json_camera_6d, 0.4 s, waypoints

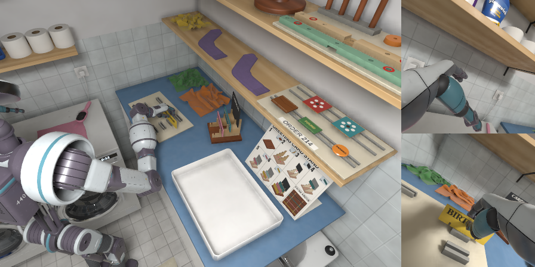R -223 -108 1663, 30 48 82, 75 -65 11, 0, tips 25 68 144, 30 86 156, 7 86 155. L -1071 -182 1434, 58 -27 77, 63 75 -20, 119, tips 21 14 152, 30 -130 154, 6 -130 154. Base. Camera 1201, 0 -69 -72
{"right": {"position": [-0.223, -0.108, 1.663], "rotation": [-0.586, -0.586, 0.560, 0.752, -0.650, 0.106], "gripper": 0.000, "thumb": [0.025, 0.068, 0.144], "index": [0.030, 0.086, 0.156], "middle": [0.007, 0.086, 0.155]}, "left": {"position": [-1.071, -0.182, 1.434], "rotation": [0.521, -0.603, -0.604, 0.629, 0.750, -0.205], "gripper": 0.119, "thumb": [0.021, 0.014, 0.152], "index": [0.030, -0.130, 0.154], "middle": [0.006, -0.130, 0.154]}, "base": [0.000, 0.000, 0.000]}

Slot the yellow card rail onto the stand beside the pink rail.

{"right": {"position": [-0.223, -0.123, 1.647], "rotation": [-0.585, -0.580, 0.567, 0.753, -0.648, 0.114], "gripper": 0.000, "thumb": [0.028, 0.083, 0.135], "index": [0.029, 0.074, 0.153], "middle": [0.007, 0.080, 0.152]}, "left": {"position": [-1.072, -0.181, 1.433], "rotation": [0.522, -0.602, -0.605, 0.627, 0.751, -0.207], "gripper": 0.119, "thumb": [0.021, 0.013, 0.152], "index": [0.030, -0.130, 0.154], "middle": [0.006, -0.130, 0.154]}, "base": [0.000, 0.000, 0.000]}
